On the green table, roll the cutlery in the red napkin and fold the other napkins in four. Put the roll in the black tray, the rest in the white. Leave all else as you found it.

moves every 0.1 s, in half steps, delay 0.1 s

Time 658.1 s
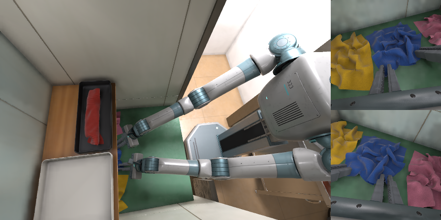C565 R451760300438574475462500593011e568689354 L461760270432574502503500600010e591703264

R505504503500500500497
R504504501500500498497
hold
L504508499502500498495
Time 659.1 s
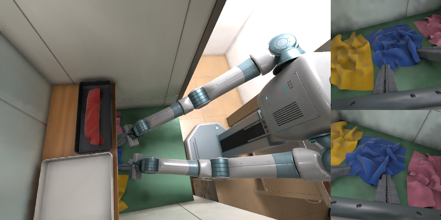C565 R451760300438574474462501593002e568690354 L461760270433574502503500600002e591703264

L504508499
hold
hold
hold
R504502501
L504506501
R504504501
hold
hold
L504508499
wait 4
L504506501
hold
hold
L504508501
hold
R504502501
hold
R504504501
L504506499
hold
hold
L504508501
hold
R504504501502500500500
hold
L504506499
hold
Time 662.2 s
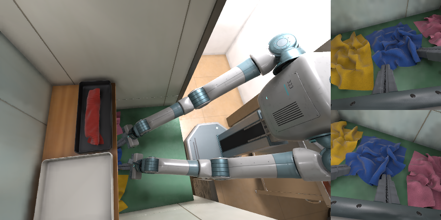C565 R451760300438574475462500593002e568690354 L461760270433574502503500600002e591703264

hold
L504508501
hold
hold
hold
hold
L504506499
hold
hold
L504508501
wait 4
R524492507 L523496501500500500500
R546482513498502500500 L542484505
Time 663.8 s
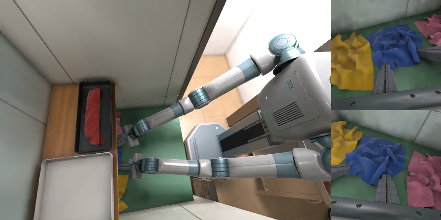C565 R451760300438574475462500593002e568690354 L461760270433574502503500600002e591703264

R565470519498504502500 L557472506498500502500
R574458521499504504500 L563460509499500504500
R578456520499504504500 L567458508
R576458523499504504500 L565460509501500504500
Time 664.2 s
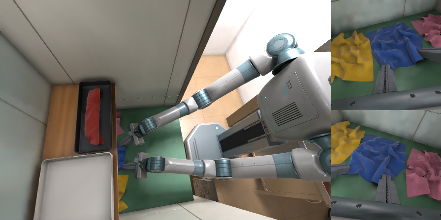C565 R461756303437573475464500593002e579703360 L469757271432573502503500600002e600710264

R574460521498504502500 L563460507501500504500
R574458521498504502500 L565458507
R572450522497504505500 L565450507499500504500
R570442522498506509500 L564442505500500508500
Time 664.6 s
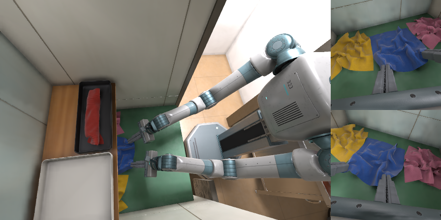C565 R474749306435572476466500594002e592713364 L480749272430572502503500600002e611717264

R568432522498506511500 L564434505500500510500
R566428523496506511500 L564428503500498510500
R564424523496506511500 L564424501500498510500
R564424523496506511500 L562424501501498512500
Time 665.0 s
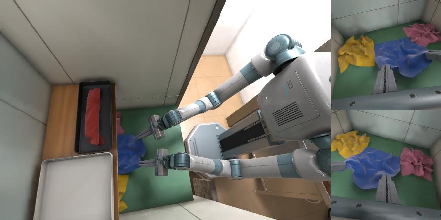C565 R487738310430568477469500595002e603719368 L492738273427568502503500600002e621722264

R562422522498506511500 L562424501501498512500
R562424522498506511500 L560426502501498512500
R557424519498506509500 L556426503500498510500
R553428517498506509500 L551430501500500508500
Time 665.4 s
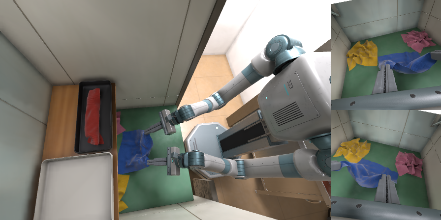C565 R498724314425562479473500596002e612723369 L503724273422562501502500600002e629724265

R546430517498504509500 L547430500500500508500
R542432516498504509500e512504499 L545432499500500508500
R540432516498504509500e505502497 L545432499500498508500
R540432516497506507500e505500493 L543432499500498508500
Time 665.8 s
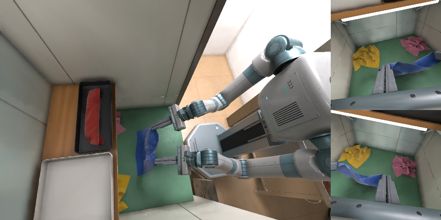C565 R507711317421558480475500597002e616724368 L512712273418558501501500600002e633726265

R542434514497504507500e505498487 L543434501500498508500
R542434514499504506500e503498485 L543434499500498508500
R542434514500504508500 L543434499499498506500
R540432516498506509500 L543432499499500506500
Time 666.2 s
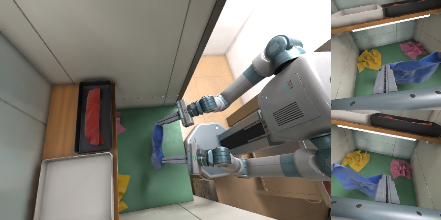C565 R514699320418554481478501597002e617724366 L520700273416554500500500600002e634726266

R533444511 L535444501499500506500
R520468508 L520468500
R509488504500502502500 L508488500
hold
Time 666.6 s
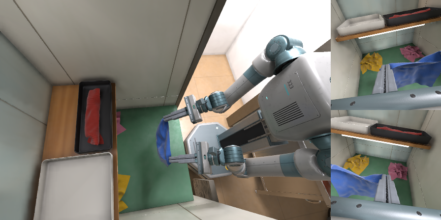C565 R520689322416551482480501598002e617723363 L526690273414550500500501600002e632725267

hold
hold
R502498500
hold
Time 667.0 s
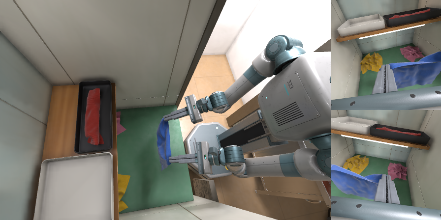C565 R520689322415550483481500598002e618723363 L526690273414550500500501600002e632725267

hold
hold
hold
hold
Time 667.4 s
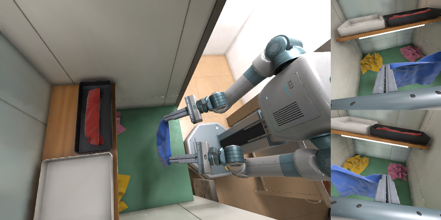C565 R520689322415550483481500598002e618723363 L526690273414550500500501600002e632725267

hold
hold
hold
hold
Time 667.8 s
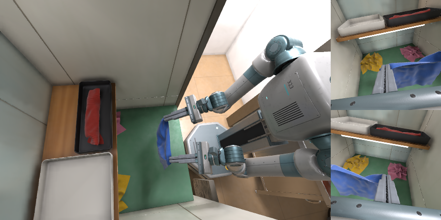C565 R520689322415550483481500598002e618723363 L526690273414550500500501600002e632725267

hold
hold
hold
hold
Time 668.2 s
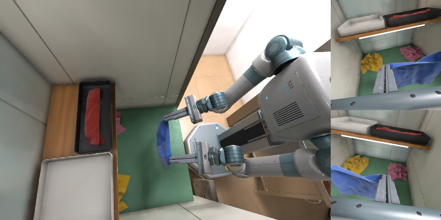C565 R520689322415550483481500598002e618723363 L526690273414550500500501600002e632725267

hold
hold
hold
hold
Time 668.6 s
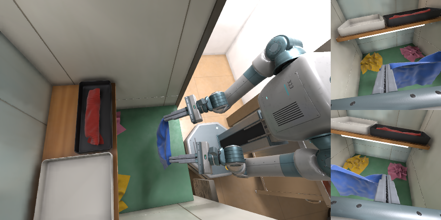C565 R520689322415550483481500598002e618723363 L526690273414550500500501600002e632725267

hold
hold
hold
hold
